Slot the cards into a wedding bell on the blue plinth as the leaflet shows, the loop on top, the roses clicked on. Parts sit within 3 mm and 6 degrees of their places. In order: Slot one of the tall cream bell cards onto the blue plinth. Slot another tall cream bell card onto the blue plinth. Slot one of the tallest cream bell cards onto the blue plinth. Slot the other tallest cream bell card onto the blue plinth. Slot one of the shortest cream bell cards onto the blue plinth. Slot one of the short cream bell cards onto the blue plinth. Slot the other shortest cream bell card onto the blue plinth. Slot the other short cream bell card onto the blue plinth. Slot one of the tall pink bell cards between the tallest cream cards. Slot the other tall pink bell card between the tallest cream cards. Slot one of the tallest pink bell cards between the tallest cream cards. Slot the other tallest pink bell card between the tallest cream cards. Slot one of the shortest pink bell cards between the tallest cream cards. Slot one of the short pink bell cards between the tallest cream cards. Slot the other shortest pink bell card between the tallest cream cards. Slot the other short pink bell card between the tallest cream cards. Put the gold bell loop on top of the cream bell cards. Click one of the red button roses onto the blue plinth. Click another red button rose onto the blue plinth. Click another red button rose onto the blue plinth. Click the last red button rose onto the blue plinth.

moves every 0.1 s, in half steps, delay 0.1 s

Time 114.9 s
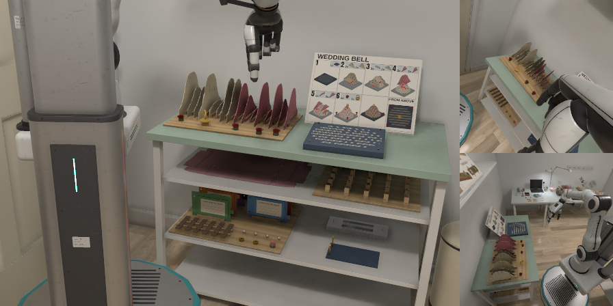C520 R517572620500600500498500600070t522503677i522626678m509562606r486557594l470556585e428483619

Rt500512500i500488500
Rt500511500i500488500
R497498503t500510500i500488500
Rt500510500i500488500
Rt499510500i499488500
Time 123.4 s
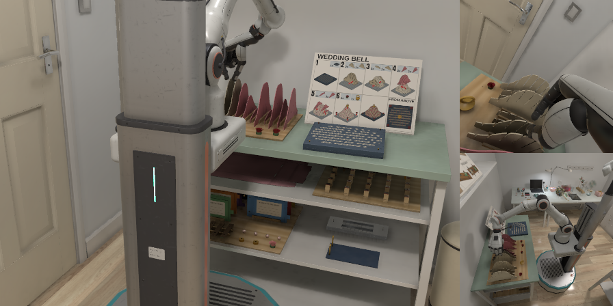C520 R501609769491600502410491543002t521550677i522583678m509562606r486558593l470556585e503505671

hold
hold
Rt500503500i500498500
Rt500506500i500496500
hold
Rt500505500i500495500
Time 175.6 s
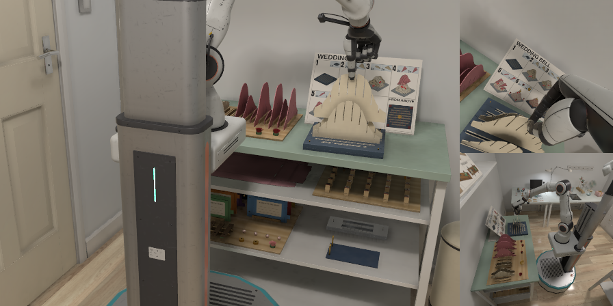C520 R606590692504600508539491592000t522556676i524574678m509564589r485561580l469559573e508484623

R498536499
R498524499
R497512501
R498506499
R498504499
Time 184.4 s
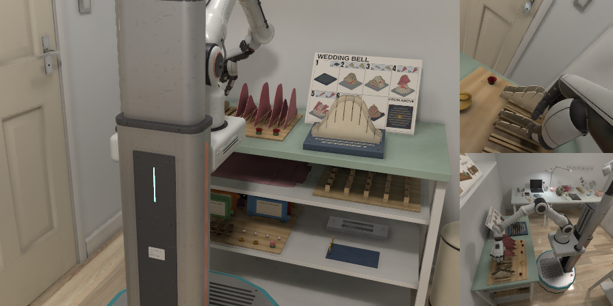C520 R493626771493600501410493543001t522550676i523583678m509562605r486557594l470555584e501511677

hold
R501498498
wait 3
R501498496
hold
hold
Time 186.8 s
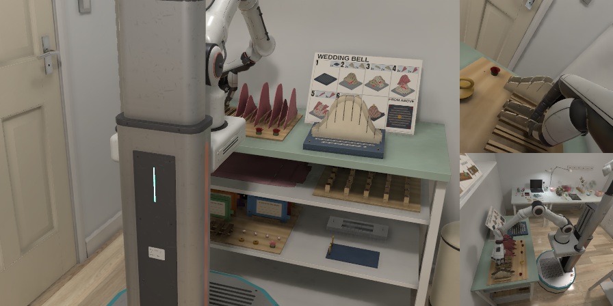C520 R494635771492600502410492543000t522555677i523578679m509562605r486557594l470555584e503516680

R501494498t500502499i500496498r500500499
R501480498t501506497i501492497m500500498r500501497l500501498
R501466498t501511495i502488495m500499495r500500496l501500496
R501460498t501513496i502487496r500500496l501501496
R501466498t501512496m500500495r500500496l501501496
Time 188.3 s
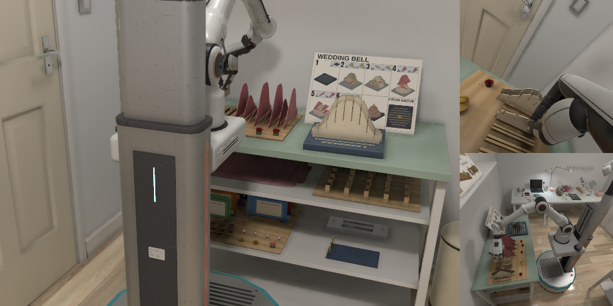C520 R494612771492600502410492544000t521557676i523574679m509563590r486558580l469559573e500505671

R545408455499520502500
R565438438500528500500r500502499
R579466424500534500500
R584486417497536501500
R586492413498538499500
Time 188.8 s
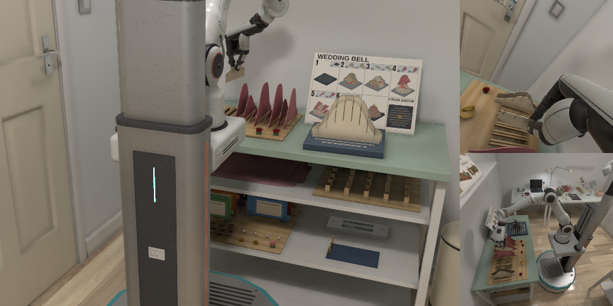C520 R508596759492600505421491561000t521557676i523574679m509564589r486561579l469560572e500493655

R585496415499538497500
R585496415501536498500
R585496415498536499500
R585496415498536499500
R585496415499536497500
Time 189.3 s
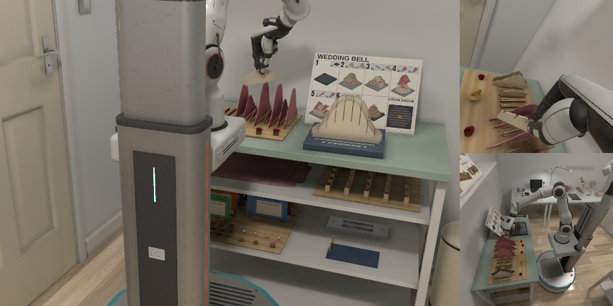C520 R532594736494599508448490585000t521557676i523574679m509564589r486561579l469560572e499484637

R585494415499536497500
R587494416497536497500
R587496416497536497500
R587496416497536497500
R585496415499534497500
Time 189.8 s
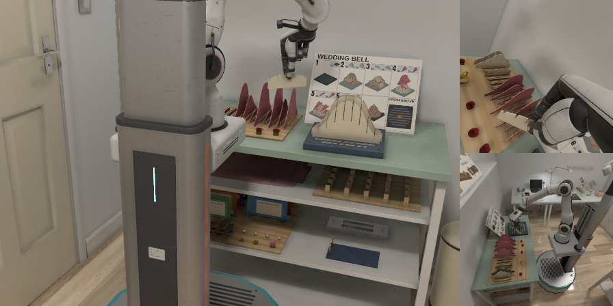C520 R555593714497599510480489597000t521557676i523574679m509564589r486561579l469560572e496481625

R586496418499534497500
R587496416497534497500
R586496418497534497500
R587498416497534497500
R586506418497534497500
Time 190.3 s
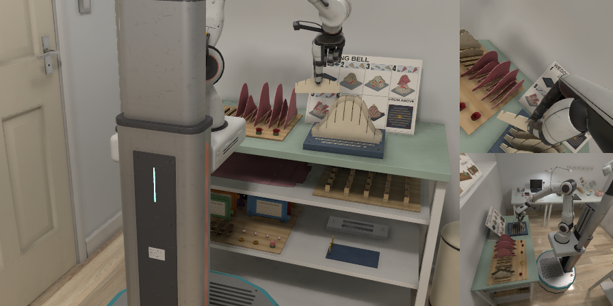C520 R582592689502599511516489598000t521557676i523574679m509564589r486561579l469560572e497480618

R580520422497532497500
R565550438497526497500
R547576456497518497500
R525584475497510497500
R508578490
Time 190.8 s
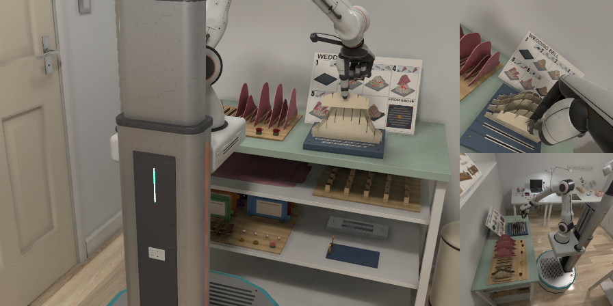C520 R599604672504599509538490592000t521557676i523574679m509564589r486561579l469560572e508484618

R501568498
R499558502
R497550501
R497544501
R497534501
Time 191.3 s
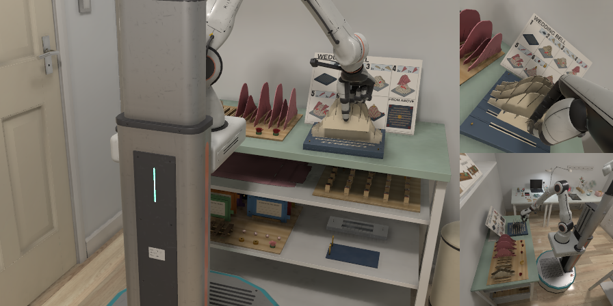C520 R600619672505599509539490592000t521557676i523574679m509564589r486561579l469560572e516487619

R498522499
R498514499
R498508499
hold
hold
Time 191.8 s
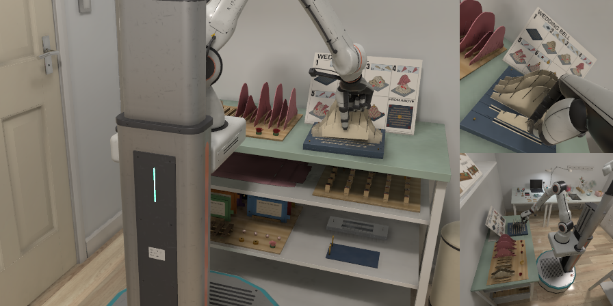C520 R600626672506599509539490592000t521557676i523574679m509564589r486561579l469560572e520489620

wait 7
R497500501
hold
hold
hold
R498504499503502499500
R499512497503502497500t502512496
R499516497
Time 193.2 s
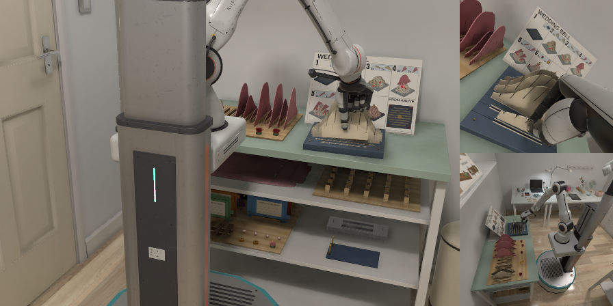C520 R600627672507599510539489591000t521557676i523574679m509564589r486561579l469560572e521490620

R498514499503500499500
R498510499
R498510499
R498510499
R497510501
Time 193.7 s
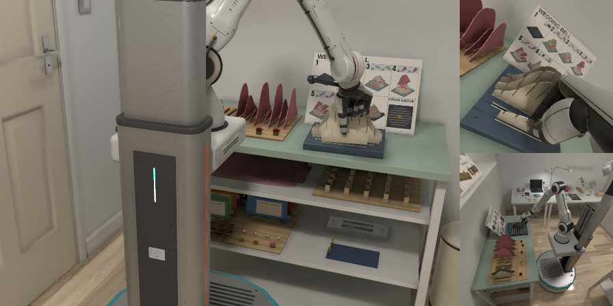C520 R600631672507599511539487591000t522557676i523574679m509564589r486561579l469560572e524491620

hold
R496502500
R498502499501500503500
R503502499502500505500
R503502499502500505500
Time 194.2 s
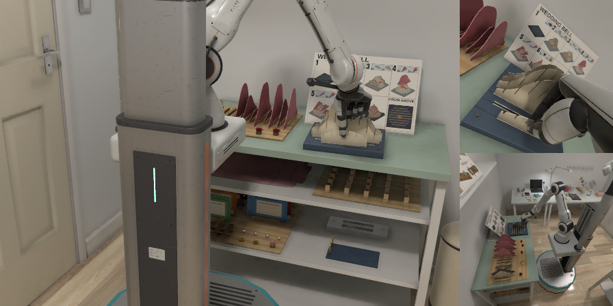C520 R600632672506599511539487591000t522557676i523574679m509564589r486561579l469560572e525492620

hold
hold
hold
R498504499
R500510500
R500512500502502501500
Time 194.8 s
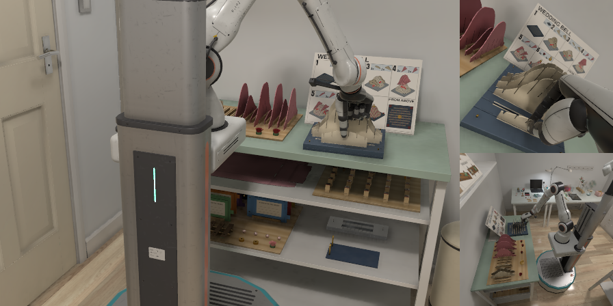C520 R600634672504599512540487591000t522557676i523574679m509564589r486561579l469560572e527493621

R500510500
R499506497
hold
R498500499
hold
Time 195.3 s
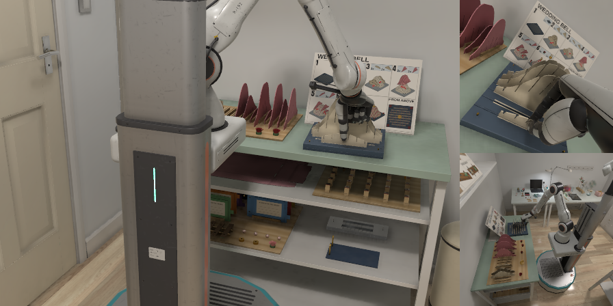C520 R600635672504599513541487590000t522557676i523574679m509564589r486561579l469560572e528494620

Rt502509498i502491497
Rt501503499i501497499
Rt500499500i500501500
Rt500499500i499501500
Rt500498500i499502500
Rt500498500i500502500
Rt500496500i499504500
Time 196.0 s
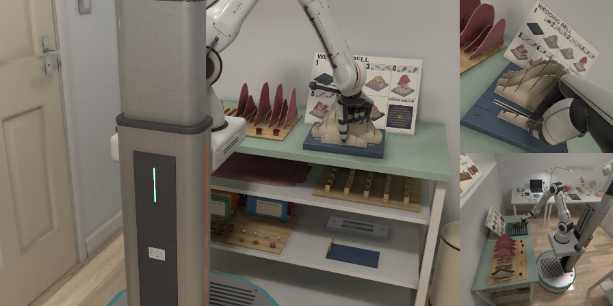C520 R600636672504599513541487590000t521554677i523577679m509564589r486561579l469560572e528494621

hold
Rt500499500i499504500m500501504r500499502l500499502
Rm500498509r500497509l501497508
R498494499m500495509r500498506l501498505
R498478499m500498509r500496506l501498507
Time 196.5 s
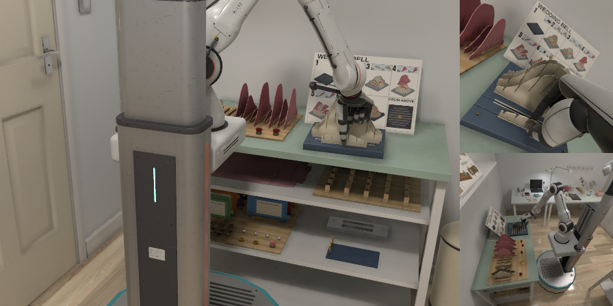C520 R600636672504599513541487590000t521552677i522581679m509563595r486559585l469557577e528494621

R498460499t500498500i500502500m500502505r500497505l501499506
R497442501m500502505
R493428506r500500503
R477416519499498502500r500501502l500500501
R459418533499496502500m500499502r500501502
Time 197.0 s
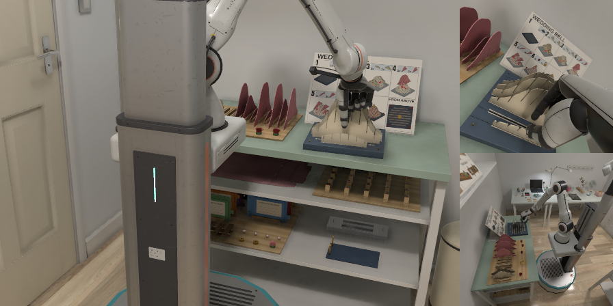C520 R599621673504599513541486590002t521550677i523583679m509563604r486556592l470556584e520489619

R436436554
R417462570499496502500
R407484579499494502500
R407496579500494500500
R405500579502492501500
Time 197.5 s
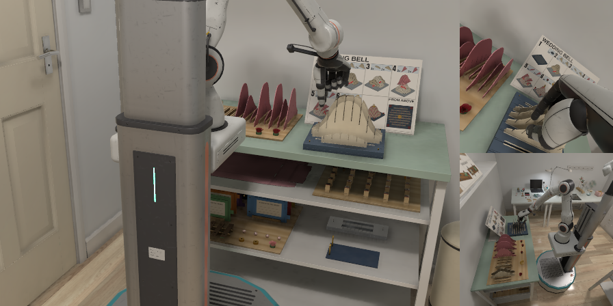C520 R577610692504599512537488592002t521550676i523583679m509562606r486557593l470556584e497481621

R405498579502492501500
R407498578502490501500
R407498579502486501500
R405500579501482503500
R405498579501478503500
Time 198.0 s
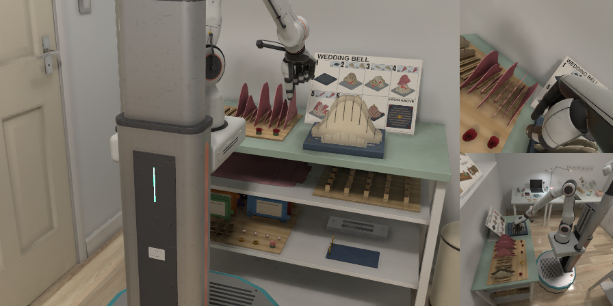C520 R553610711502599512528488595002t521550676i523583679m509562606r486557593l470556584e490480622

R407498579502474501500
R409498578502470501500
R412498577501466503500
R414498576501462503500
R418498571501462503500
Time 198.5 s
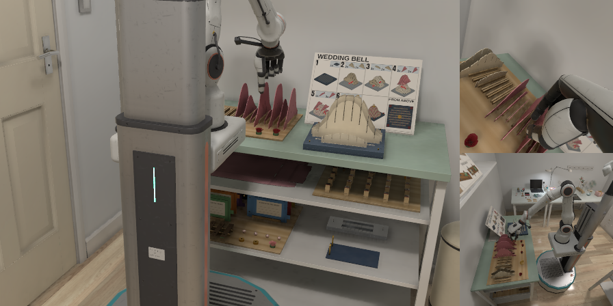C520 R525610734499599510497490599002t521550676i523583679m509562606r486557593l470556584e490481630

R425498565501462503500
R429498560501460503500
R435498556503460503500
R438498555501462503500
R440498554501462503500
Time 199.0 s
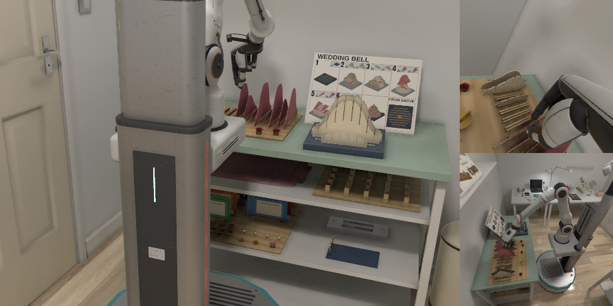C520 R506610751496600508462491592002t521550676i523583679m509562606r486557593l470556584e492485643

R442498550501462503500
R442498550501462503500
R444498551501462503500
R444498551502460501500
R444500551502460501500
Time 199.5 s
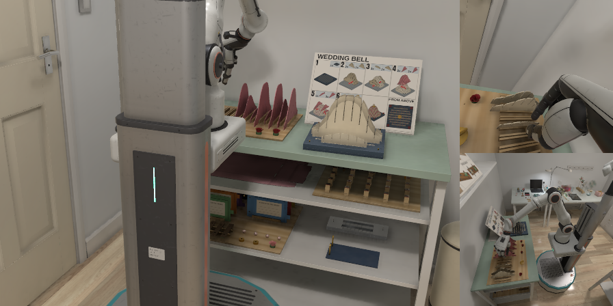C520 R491610764494600506434492575002t521550676i523583679m509562606r486557593l470556584e493491655

R444500549499462502500
R446502545499464502500
R451506543502468501500
R461512534502476501500
R472514523501482503500
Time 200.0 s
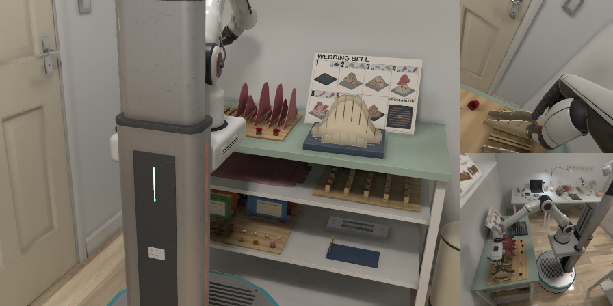C520 R475611777493600503412493547002t521550676i523583679m509562606r486557593l470556584e491504673

R487510512501490503500
hold
hold
hold
hold
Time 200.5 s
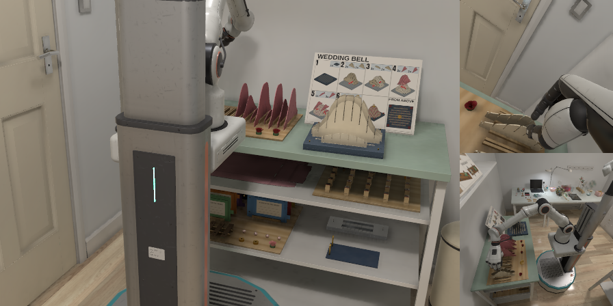C520 R473613779492600503410492543002t521550676i523583679m509562606r486557593l470556584e491507676

hold
R503496497
hold
hold
hold
R501514496
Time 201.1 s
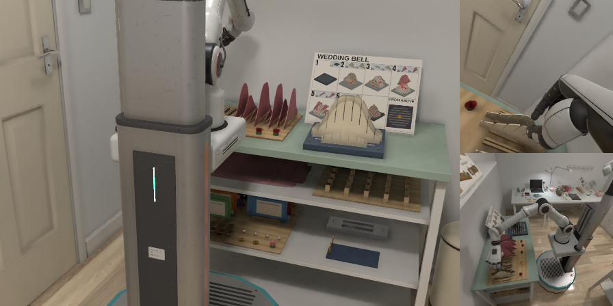C520 R473613779492600503410492543002t521550676i523583679m509562606r486557593l470556584e491507676

R503530497497500501500
R503532499
R501524498
R500518496
R500516496
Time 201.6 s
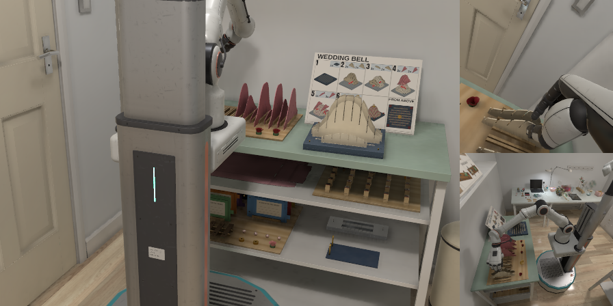C520 R474619778492600501410492543002t521550676i523583679m509562606r486557593l470556584e492510678

R501510498
hold
hold
Rt500502500i500496500
Rt500505500i501494500
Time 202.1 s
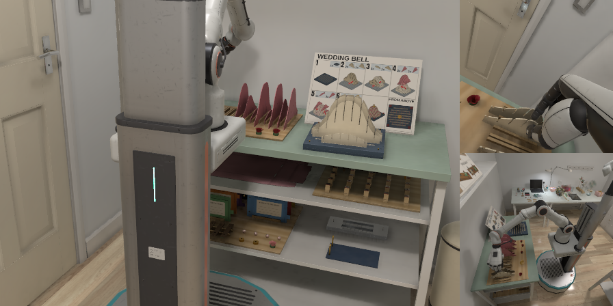C520 R474621778492600501410492543002t521550676i523583679m509562606r486557593l470556584e492511679

Ri501493499
Rt500504500i501493499
R501496498t500504500
R501480498t500499500i500499500
R501464498t500504498i500496498m500500499
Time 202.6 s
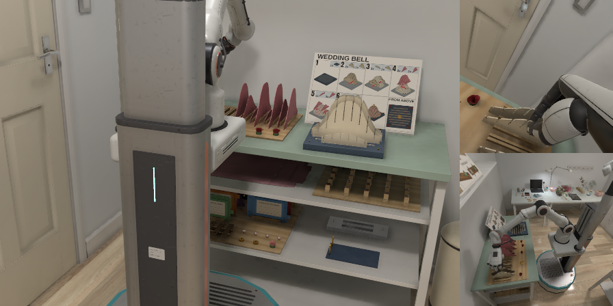C520 R474620778492600502410492543000t521555677i523576678m509562606r486557593l470556584e492510679

R501460498t501509497i501492497m500499495r500501496l501500496
R501464498t501513496i502489496r500500496
R501478498m500500495r500500496l501501496
Ri502489496m500500495r500500496l501501496
Rr500500496
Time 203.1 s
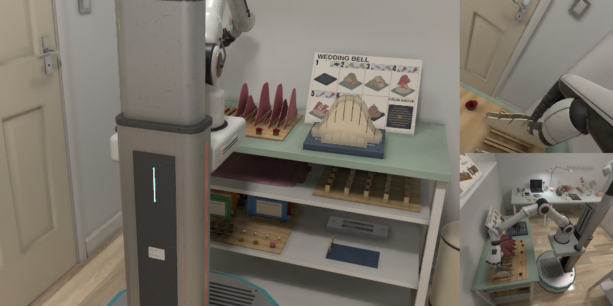C520 R474613779492600502410492543000t521556676i524575678m509561600r486557589l470557580e492508676

Rm500500496r500501496l500501497
R501492498m500500496r499501496l500501497
R501466498
R503436499m500500496r499501497l500501497
R506408496500502500500
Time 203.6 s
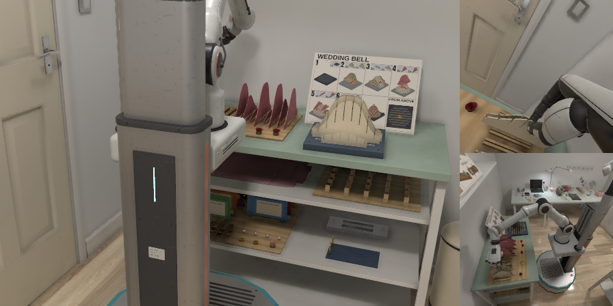C520 R474606779492600502410492543000t521556676i524575678m509561593r486558582l469558574e491505675

R513398488500504500500m500501497r500502498l500501498
R532400472500512500500
R555416453499522502500m500502498r500502498
R575444435501528503500
R586468424501532503500
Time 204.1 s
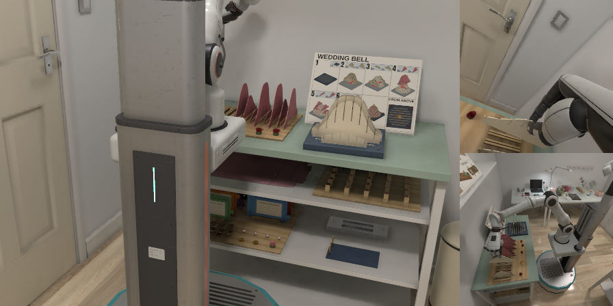C520 R485584770491600505418490556000t521556676i524575678m509564589r486560580l469559572e492492658

R590486419499534502500
R590490419499534502500
R590492419500534500500
R590490417500536500500
R590490419500534500500
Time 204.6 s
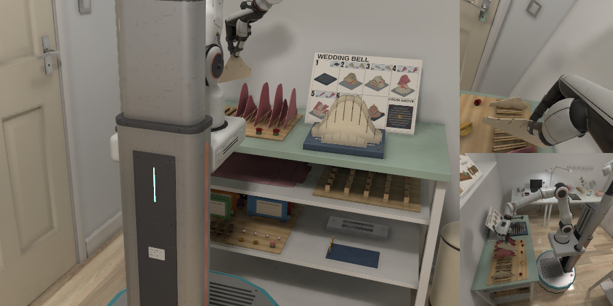C520 R507581751491599509438487578000t521556676i524574678m509564589r486560580l469559572e492484640

R590490419501534498500
R589492421501532498500
R588492418500532500500
R590492419500532500500
R589492421499530497500
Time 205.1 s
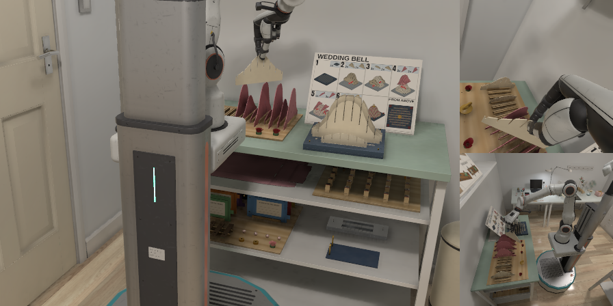C520 R531579729493599514466484593000t521556676i524574678m509564589r486560580l469559572e488480623

R588492423499530497500
R588492423499530497500
R589492421499530497500
R590492419499530497500
R589490421499528497500
